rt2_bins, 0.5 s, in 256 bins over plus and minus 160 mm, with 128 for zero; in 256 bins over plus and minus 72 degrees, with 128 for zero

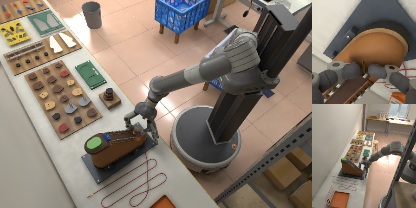R 646 225 88, 51 33 -80, -82 47 -33, 12, tips 0 -19 158, 30 125 157, 0 17 160, -30 124 157. Base. Camera 701 771 1128, -16 -55 -82, -98 21 5

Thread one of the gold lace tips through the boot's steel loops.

0 131 130 124 128 128 128 233 128 128 128 128 128 128 128 128 128 128 128 128 128 128 128
